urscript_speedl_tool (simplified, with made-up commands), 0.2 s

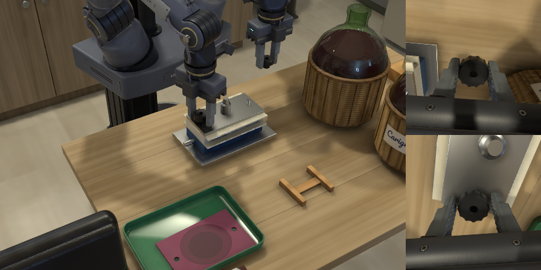R -6 736 936, 0 100 0, 77 0 -64, 44. L 163 712 1134, -1 100 0, 85 0 53, 34. Camera 835, 0 65 76, 100 0 0

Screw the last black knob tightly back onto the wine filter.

right: speedl(in_tool([-0.002, 0.003, -0.001, 0.00, 0.00, -0.23]), a=5)
right: rq_move(204)
left: speedl(in_tool([0.000, 0.000, 0.000, 0.00, 0.00, 0.00]), a=5)
left: rq_move(199)
